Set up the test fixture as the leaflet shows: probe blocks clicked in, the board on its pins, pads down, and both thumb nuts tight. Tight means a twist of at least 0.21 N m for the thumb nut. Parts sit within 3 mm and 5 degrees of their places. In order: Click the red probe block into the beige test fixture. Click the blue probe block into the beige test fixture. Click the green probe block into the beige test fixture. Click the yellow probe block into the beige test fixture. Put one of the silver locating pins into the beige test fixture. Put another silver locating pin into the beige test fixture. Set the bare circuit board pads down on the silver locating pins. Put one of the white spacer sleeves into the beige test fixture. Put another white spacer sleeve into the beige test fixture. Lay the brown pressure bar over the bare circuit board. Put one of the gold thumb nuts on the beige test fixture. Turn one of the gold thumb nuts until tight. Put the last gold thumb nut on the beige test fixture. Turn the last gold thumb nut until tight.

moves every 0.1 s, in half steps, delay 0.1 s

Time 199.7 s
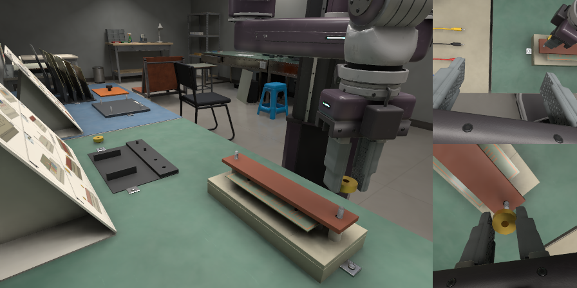C523 R548553332500600501600500509029e540446381 L599497318449582474453500588094e610396375

R502520502498498500500
R500508502
hold
hold
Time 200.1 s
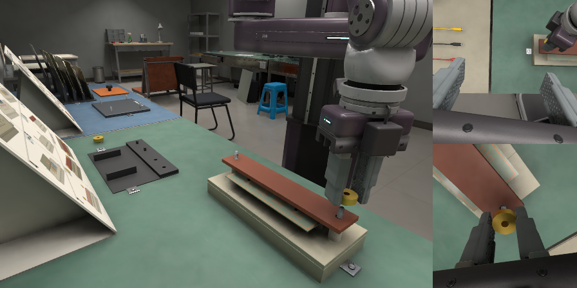C523 R548555332500600500599500510029e540448380 L599497318449582474453500588094e610396375

R498498504
R498500502
R498502502
R498504502
R496506502
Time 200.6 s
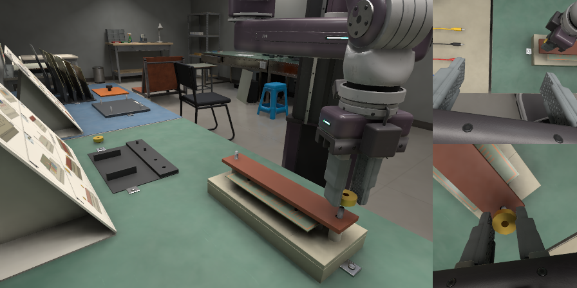C523 R548556332500600500599500510029e540448380 L599497318449582474453500588094e610396375

R498506502
R500506504
R500508504
R498508502
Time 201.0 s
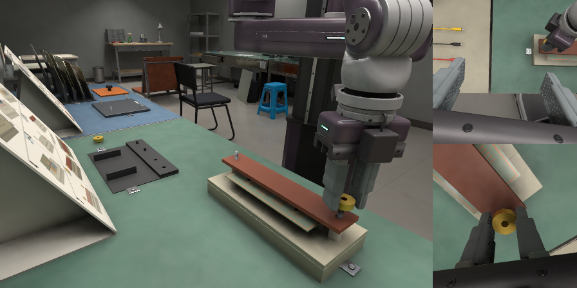C523 R548559332500600500599500510029e540450380 L599497318449582474453500588094e610396375

R498508502
R500508502
R500508502
R500506502
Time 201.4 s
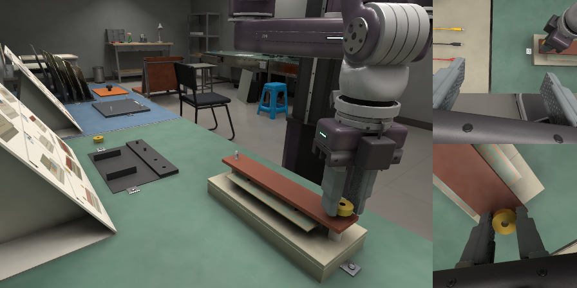C523 R548561332500600500599500510029e540452379 L599497318449582474453500588094e610396375

R500506502
R498508502498500500500
R500498502500500500500
R498498502500500500500
